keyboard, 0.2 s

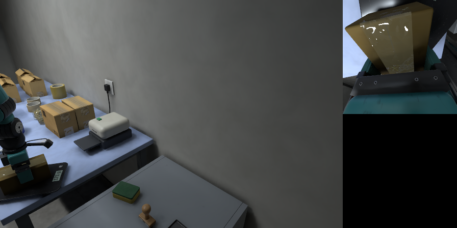R -552 525 599, 0 100 0, 62 0 -78, 85. Camera 584, 0 43 90, 100 0 0

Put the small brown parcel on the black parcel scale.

> f1 w1 z9
